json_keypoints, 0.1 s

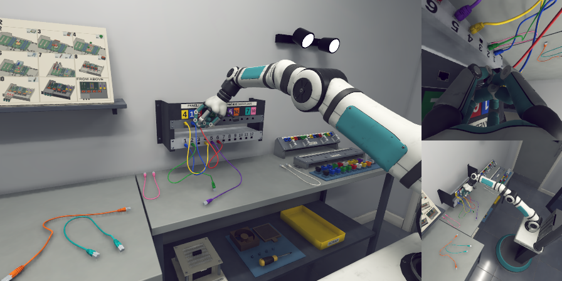R 858 94 1103, 30 49 -82, -19 87 45, 13, tips 0 4 135, -14 5 114, 8 18 142, -7 19 141, 21 7 89. Base. Camera -11 447 1308, 87 -40 -27, -41 -91 2
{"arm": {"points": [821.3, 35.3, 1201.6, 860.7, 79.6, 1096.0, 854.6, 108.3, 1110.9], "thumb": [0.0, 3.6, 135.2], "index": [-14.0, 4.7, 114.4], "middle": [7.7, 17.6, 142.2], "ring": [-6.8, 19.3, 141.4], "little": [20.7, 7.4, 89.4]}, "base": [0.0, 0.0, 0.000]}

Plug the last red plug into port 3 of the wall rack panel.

{"arm": {"points": [821.4, 35.6, 1202.2, 860.3, 85.6, 1099.8, 856.6, 103.0, 1108.8], "thumb": [0.0, 18.4, 121.0], "index": [-18.3, 6.3, 107.8], "middle": [5.2, 3.8, 135.2], "ring": [-3.1, 4.9, 133.4], "little": [19.8, 6.5, 93.3]}}
